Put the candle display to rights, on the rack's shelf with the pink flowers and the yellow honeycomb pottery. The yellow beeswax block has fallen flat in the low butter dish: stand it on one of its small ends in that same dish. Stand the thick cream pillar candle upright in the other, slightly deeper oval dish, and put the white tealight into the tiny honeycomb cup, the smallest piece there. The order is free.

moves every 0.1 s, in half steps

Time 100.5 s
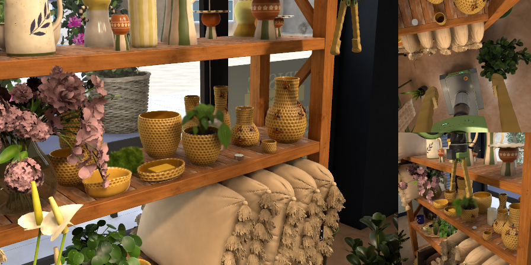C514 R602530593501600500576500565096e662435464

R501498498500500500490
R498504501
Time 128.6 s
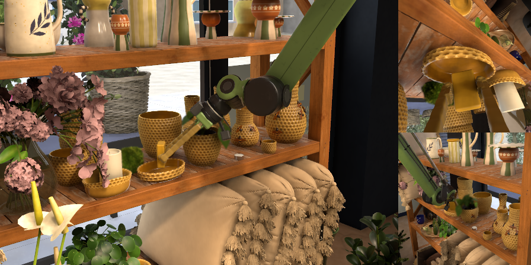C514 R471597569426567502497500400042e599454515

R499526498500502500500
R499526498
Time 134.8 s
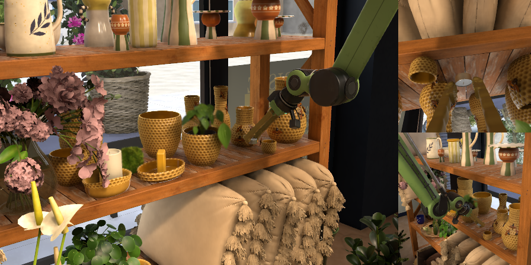C514 R538597615451572549429499429029e624445517

R535474522
R517486510502504499500
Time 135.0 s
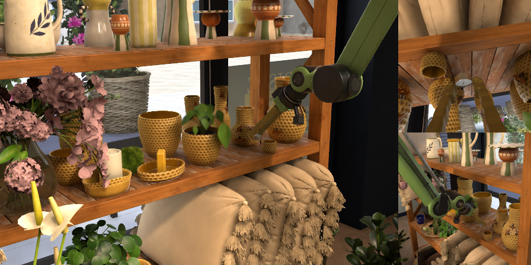C514 R542594618452572550427500431029e626444515

R507494502500502500500
R500498500
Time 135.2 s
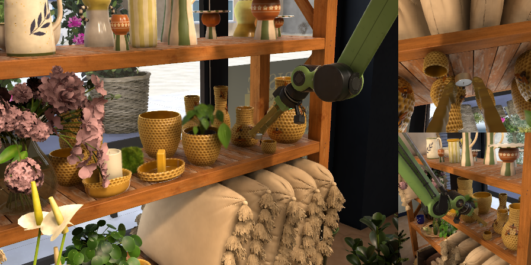C514 R542594618452572551427500432029e627444515

hold
hold
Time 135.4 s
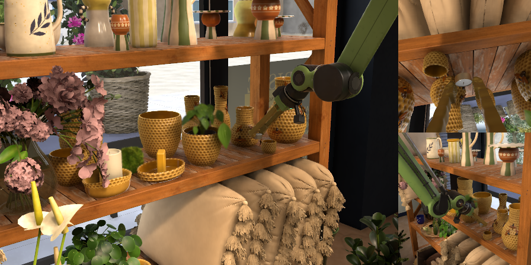C514 R542593618452572551427500432029e627444515

hold
R509498504
R519500509500502500500
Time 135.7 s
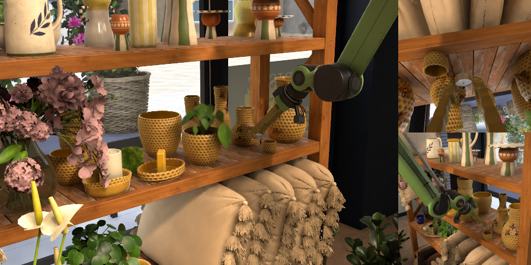C514 R543593618452572551427500432029e627444515

R532502518500504500500
R542504524
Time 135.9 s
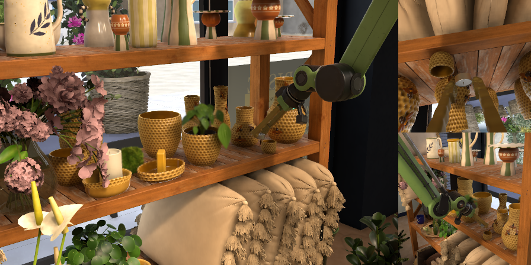C514 R546594620453572551426499433029e628444516

R542510524501502498500
R534514518
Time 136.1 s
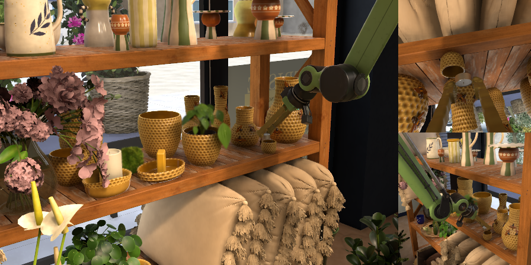C514 R550595623453572552426500433029e629444518

R520518511
R509516504500502500510
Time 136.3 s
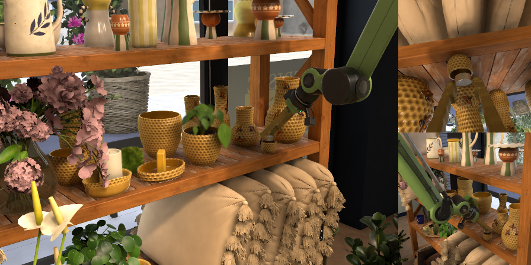C514 R552597624454572552425500433029e628445520

R502512499500502500508
R501506498500500500500
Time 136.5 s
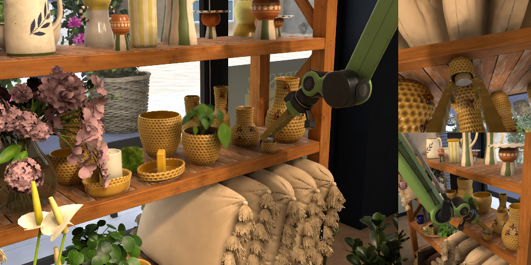C514 R552599624454572552425500434031e627446522

hold
hold
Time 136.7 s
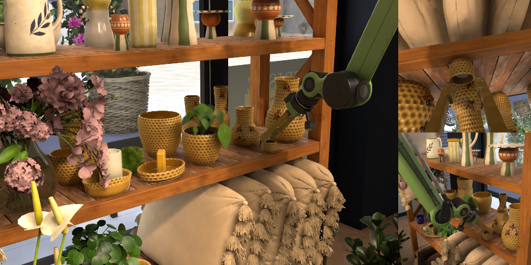C514 R553599624454572552425500434037e627446522

hold
hold
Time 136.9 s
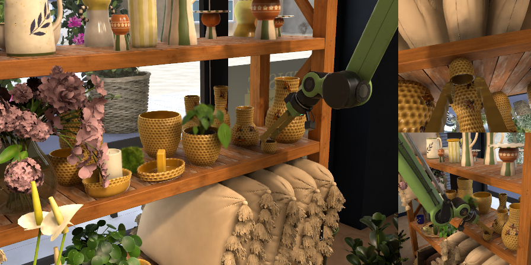C514 R553599624454572552425500434037e627446522

hold
R505488495
R511478489500500500515
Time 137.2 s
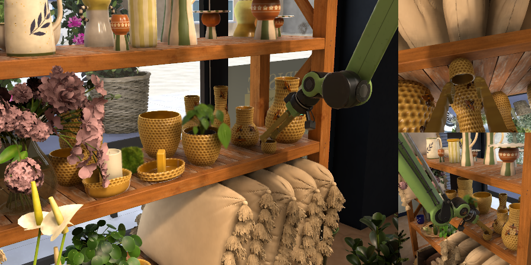C514 R553599624454572552425500434037e628446521

R526466472
R539460461
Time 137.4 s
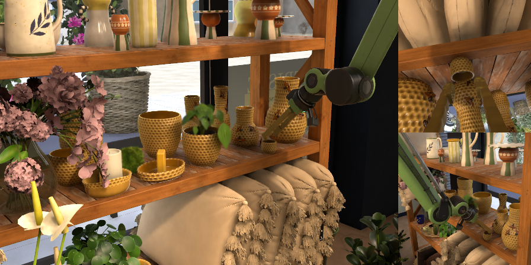C514 R554597622454572552425500434037e630443517

R552458447
R557462441
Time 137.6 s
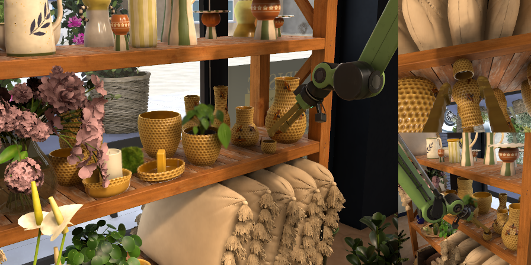C514 R560591616454572552425500434052e636440510

R547472450
R534482466
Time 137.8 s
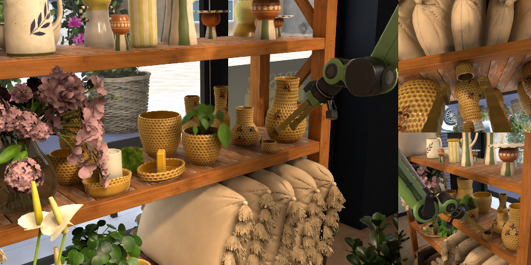C514 R564589612454572552425500434052e640438503

R517492485
R507494494
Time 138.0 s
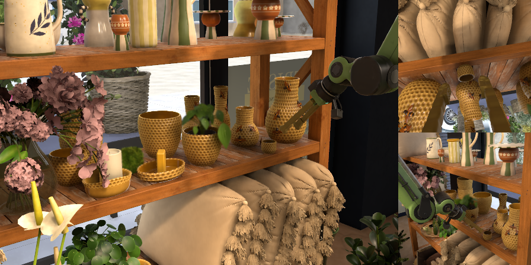C514 R567588609454572552425500434052e642437501

hold
hold
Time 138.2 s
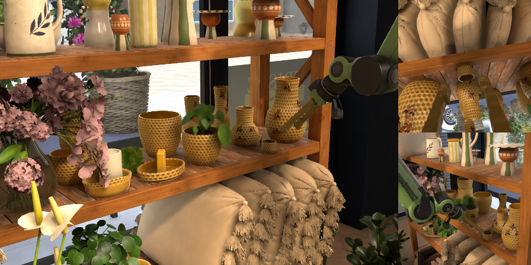C514 R567588609454572552425500434052e642437501

hold
hold
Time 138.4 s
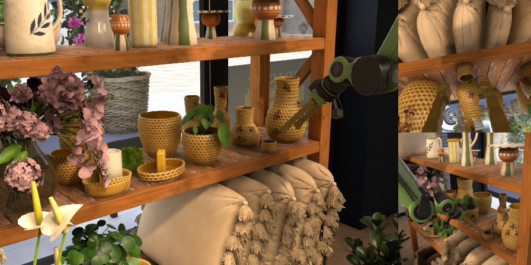C514 R567588609454572552425500434052e642437501

hold
hold
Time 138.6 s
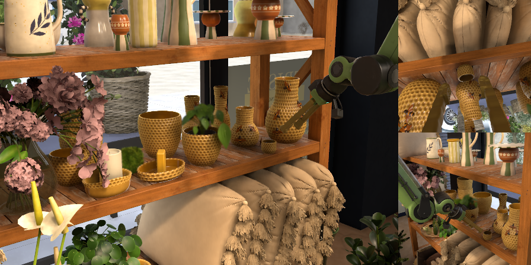C514 R567588609454572552425500434052e642437501

hold
hold
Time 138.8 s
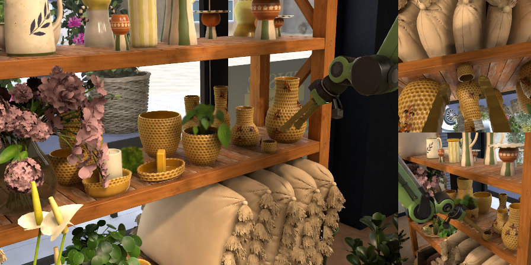C514 R567588609454572552425500434052e642437501

done
